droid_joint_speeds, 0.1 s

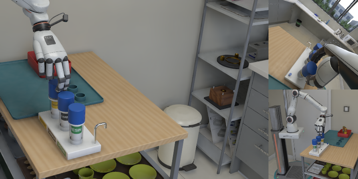R joints 3 12 117 -62 78 101, 507 -160 180, 1 0 -100, -24 -97 0, 67, tips 21 22 177, 34 110 178, 9 111 178, -14 57 92, -31 56 84. Torso joints 556. Base. Camera -385 -1318 915, 67 58 -46, 68 -73 8

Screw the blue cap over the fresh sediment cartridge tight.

[0.25, -0.68, 0.80, -0.10, -1.70, -0.77, 0.51, 0.000, 0.000, 0.000, 0.000, 0.000, 0.000, 0.000, 0.000, 0.000, 0.000, 0.000, 0.000, 0.000, 0.000, 0.000, 0.000, 0.000, 0.000, 0.00]
